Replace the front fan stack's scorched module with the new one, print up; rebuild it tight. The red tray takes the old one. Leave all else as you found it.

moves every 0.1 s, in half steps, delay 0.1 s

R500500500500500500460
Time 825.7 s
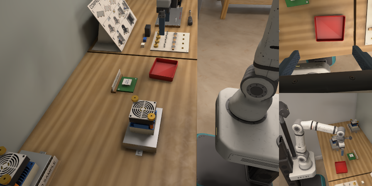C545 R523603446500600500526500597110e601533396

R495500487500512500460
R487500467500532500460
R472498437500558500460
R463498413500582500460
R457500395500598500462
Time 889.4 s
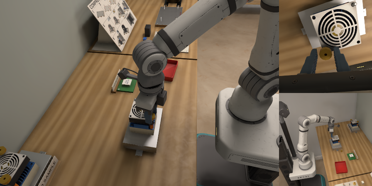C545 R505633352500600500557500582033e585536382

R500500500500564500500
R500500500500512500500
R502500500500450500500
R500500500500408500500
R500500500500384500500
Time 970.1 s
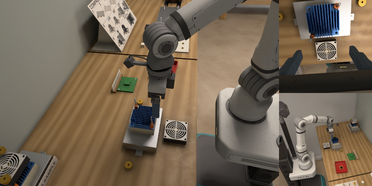C545 R517626359499600501520499598097e599533387

R570566486
R549586490
R528598494
R511598498
R502582500
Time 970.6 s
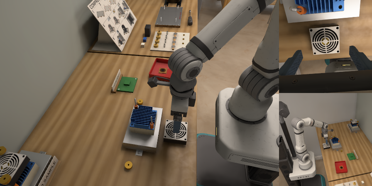C545 R528646357500600501520499598097e598533386

R500558500
R500530500
hold
hold
hold
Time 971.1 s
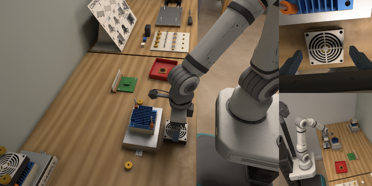C545 R528655357500600501520499598097e592534383

hold
R500512500
R500526500
R500536500
R500536500
R502530502
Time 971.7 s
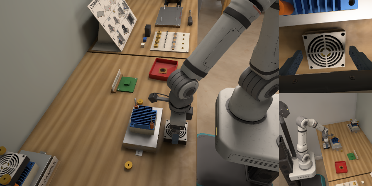C545 R528661357500600501520499598097e588535382

R502520502
R500510500
hold
hold
R500498500498502500478
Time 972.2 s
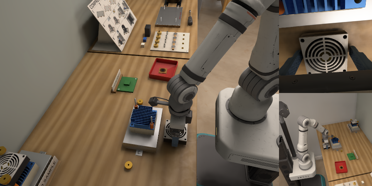C545 R528663357500600501520499598097e586536381

hold
R500500500500500500500
R500500500
hold
hold
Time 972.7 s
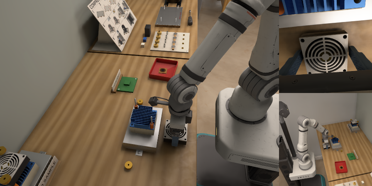C545 R528663357500600501520499598086e586536381

hold
hold
hold
R500500500500500500493
R500500500500500500504
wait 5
R500474500
R500444500
R500410500
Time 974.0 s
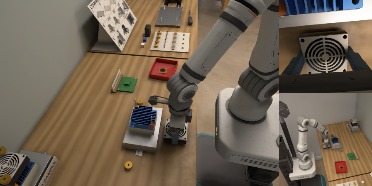C545 R528658357500600501520499598081e590535382

R500392500
R494382501
R487382503
R464396507
R438414512
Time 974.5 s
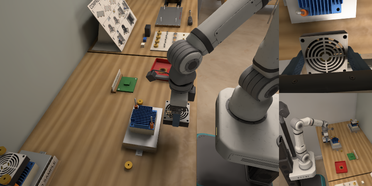C545 R525631357500600501520499598081e603533388

R411444516
R395470521
R398494519
R413508516
R445524511
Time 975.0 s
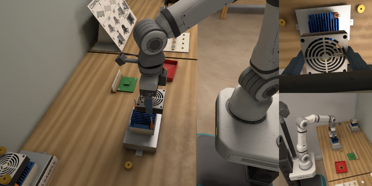C545 R504623362501600501520499598081e591534385

R473534504
R492526500
R500510500
hold
hold
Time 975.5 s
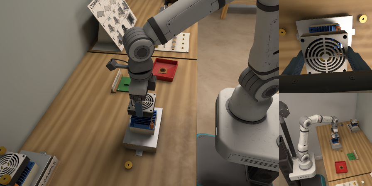C545 R498629363500600501520499598081e583536384

hold
R500504500
R500506500
R500510500
R500512500
R500524500
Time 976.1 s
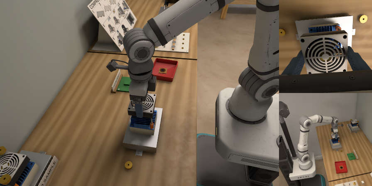C545 R498630363500600501520499598081e582537384

R500534500
R500538500
R500532500
R500522500
R500514500
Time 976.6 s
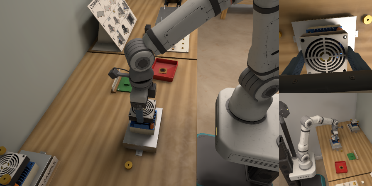C545 R498638363500600501520499598081e579538383

R502508500
hold
hold
R500500500
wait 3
R500500500500500500517
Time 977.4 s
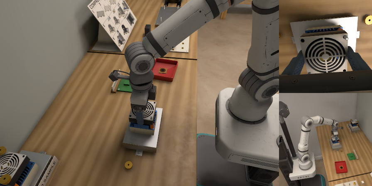C545 R498639363500600501520499598081e579538383

hold
hold
hold
R500492500
R500472500
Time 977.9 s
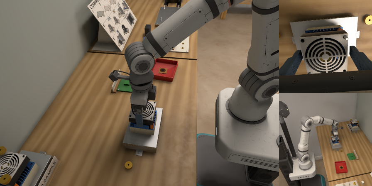C545 R498639363500600501520499598098e579538383

R500450500
R499434496
R495434487502500500460
R487452465502500500460
R479476443500500500460
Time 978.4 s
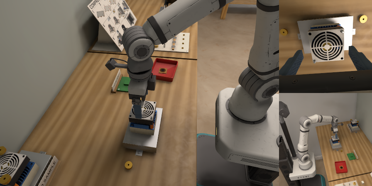C545 R497625360499600502520499598086e582536383

R470494418498500498460
R465502403498500498465
R461508396500500500500
R464520400
R467540411
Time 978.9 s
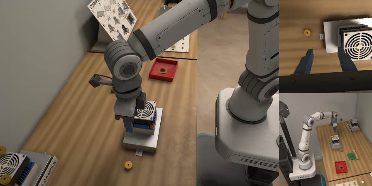C545 R489626337500600502520498598042e570542373

R474564429
R483586454
R491598476
R498606491
R498598498
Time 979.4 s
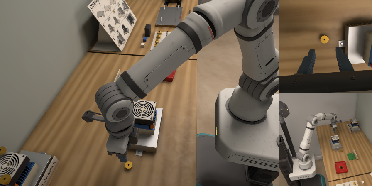C545 R485647326500600502520498598042e560550364

R500578500
R500550500
R502524500
hold
hold
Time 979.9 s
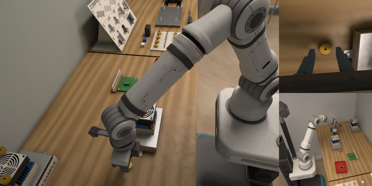C545 R485659326500600501520499598042e556553362

hold
R500514500
R500528500
R500532500
R500524500
hold
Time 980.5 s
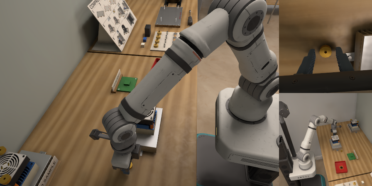C545 R484663326500600501520499598042e554554361

hold
R500500500
R500500500498500500474
hold
R500500502500500500500
hold
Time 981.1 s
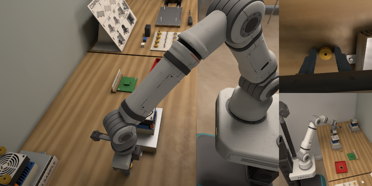C545 R485665326500600501520499598033e554555361

hold
hold
R500500500500500500492
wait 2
R500474500
R500448500500498500500
R500422500500486500500
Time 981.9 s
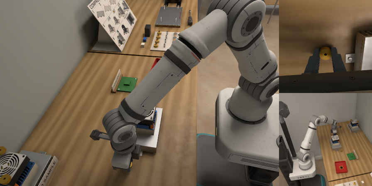C545 R484662326500600501520499598023e554554361

R500414500500468500500
R500418500500438500500
R502428500500412500500
R502436500500398498500
R503442505500396498500
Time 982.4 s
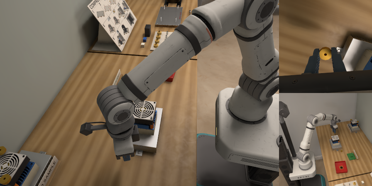C545 R485641326500600501464499593023e562548365

R506446509500394498500
R510452512500394500500
R513456517500394500500
R518460522500394500500
R521468527500394498500
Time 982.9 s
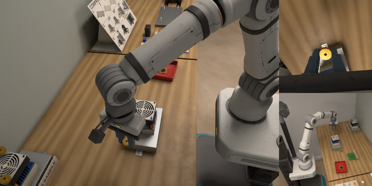C545 R487630329500600501407500538023e566545368

R524474530500394498500
R528480534500394498500
R531484539500394500500
R534490544500396500500
R537494547500396500500
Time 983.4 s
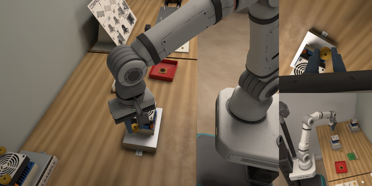C545 R494625338500600501418500442023e576540375

R539496549500394498500
R541500549500394498500
R537506549500394500500
R532512541500402500500
R522522529500436500500
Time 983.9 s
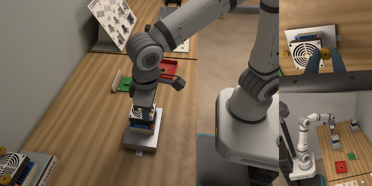C545 R504625350500600500494500400023e586536381

R513532515
R505526505500494500500
hold
R500500500
hold
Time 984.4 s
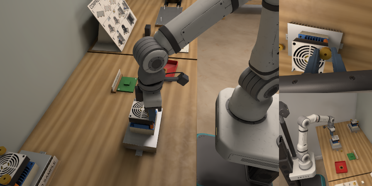C545 R505630352500600500506500400023e586536382

hold
R500504500
R500510500
R500514500
R500514500500508500500
R500510500500544500500
R500504500500584500500
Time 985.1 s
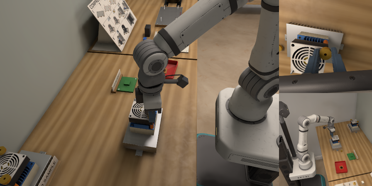C545 R505632352500600500502500400023e585536382

R500504500502608500500
R500504500502614500500
R500504500502616500500
R500502500500616500500
R500504500500614502500
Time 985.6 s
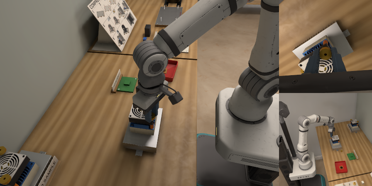C545 R505632352500600501428501430023e585536381

R500504500500614502500
R500502500500616500500
R500502500500616500500
R500502500500616500500
R500502500500614500500
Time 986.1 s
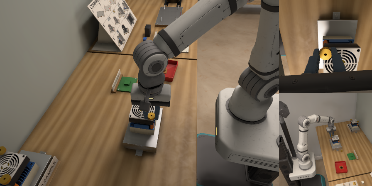C545 R505633352500600501402500521023e585536382

R500502500500614500500
R500502500500614500500
R500502500502616502500
R502502500502616502500
R502502500500616502500
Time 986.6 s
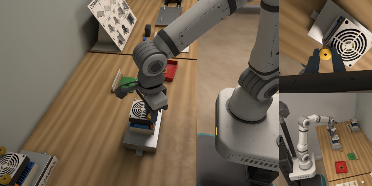C545 R505633352500600501473499596023e585536381

R502502500500614500500
R502502500500614500500
R502502500500614500500
R500502500500616500500
R500502500500616500500
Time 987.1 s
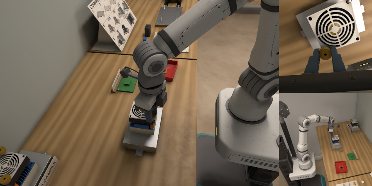C545 R505633352500600501557499582023e585536381

R500502500500614502500
R500502500500614502500
R500502500500614502500
R500502500500616502500
R500502500500616502500
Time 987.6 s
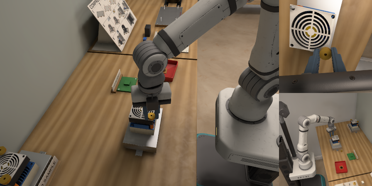C545 R505633352500600501600500499023e585536381

R500502500500608502500
R500502500502570500500
R500502500502530500500
hold
hold
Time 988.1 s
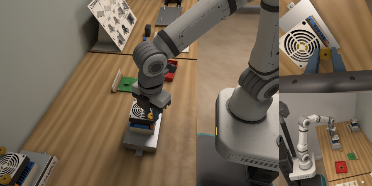C545 R505633352501600501575500434023e585536381

R500502500500494500510
R498502500500482500500
R498502500500444500500
R500500500500406500500
R502500500500384500500
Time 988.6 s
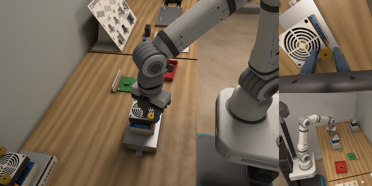C545 R505633352500600501589500454033e585536381

R500500500500380500500
R498500500500378500500
R500498500500378498500
R500498500500378498500
R500500500500378498500
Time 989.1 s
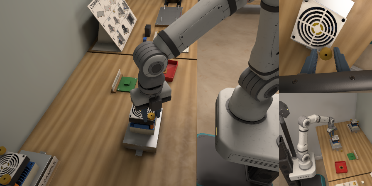C545 R505633352500600501585499553033e585536381

R500500500500378500500
R500500500500378500500
R500498500500378498500
R500500500500378498500
R500500500500378498500
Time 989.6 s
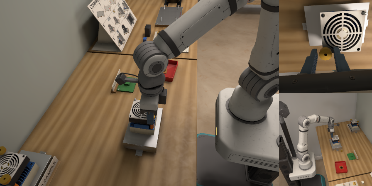C545 R505633352500600501496499600033e585536381

R502500500500380500500
R500500500500380500500
R500500500500378498500
R500498500500378498500
R500498500500378498500
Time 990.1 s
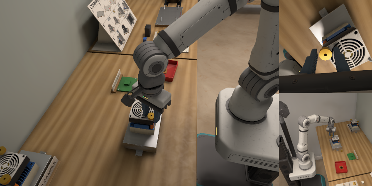C545 R505633352500600501412500547033e585536381

R500500500500378500500
R500500500500378500500
R500500500500378500500
R500498500500378498500
R500500500500378498500
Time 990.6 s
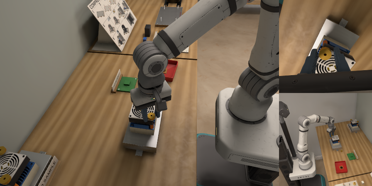C545 R505633352500600501416500447033e585536381

R500500500500380498500
R502500500500380500500
R500500500500388500485
R500500500500430500500
R500500500500486500500
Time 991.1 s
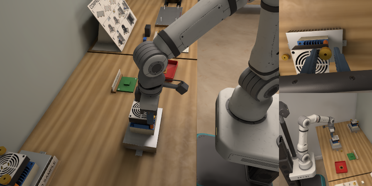C545 R505633352500600501499501400033e585536381

R500498500500548500500
R500498500500594500500
R500498500500618502500
R500498500500622502500
R500498500500622502500
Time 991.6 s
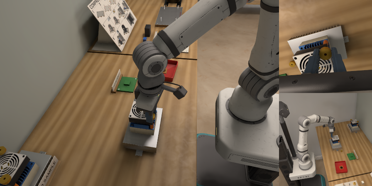C545 R505633352500600501443501418023e585536381

R500498500500622502500
R500498500500622502500
R500498500500620502500
R500498500500622502500
R500498500500622502500
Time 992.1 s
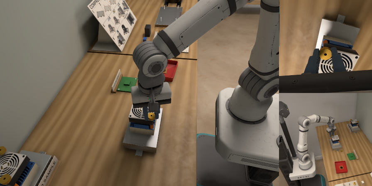C545 R505633352500600501400500507023e585536381

R500498500500622502500
R498498500500622502500
R498500500500622502500
R498500500502622502500
R498500500502622502500
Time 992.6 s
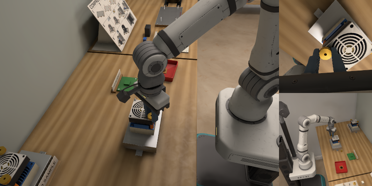C545 R505633352501600501448500585023e585536381

R498498500502622502500
R498498500500622502500
R498500500500620502500
R498498500502620502500
R498498500502622502500
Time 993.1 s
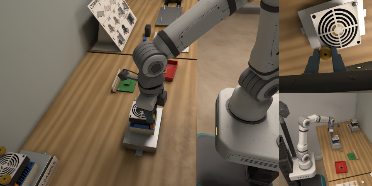C545 R505633352501600501556499583023e585536381

R498498500500622502500
R500500500500622502500
R500498502500622502500
R500498502502622502500
R500500502502622502500
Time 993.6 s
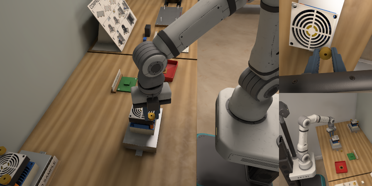C545 R505633352501600501600499503023e585536381

R500500502502614502500
R500500500500576502500
hold
hold
hold
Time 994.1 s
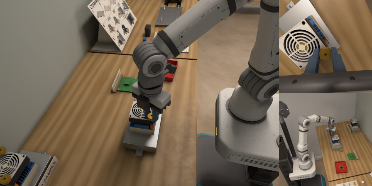C545 R505633352500600501575500434023e585536381

R500498500500494500510
R500498500500482500500
R500500500500444500500
R500500500500406500500
R500500500500384500500
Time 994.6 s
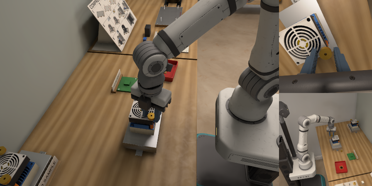C545 R505633352500600501593500463033e585536381

R500498500500380500500
R500500500500378500500
R500500500500378498500
R500500500500378498500
R500500500500378498500
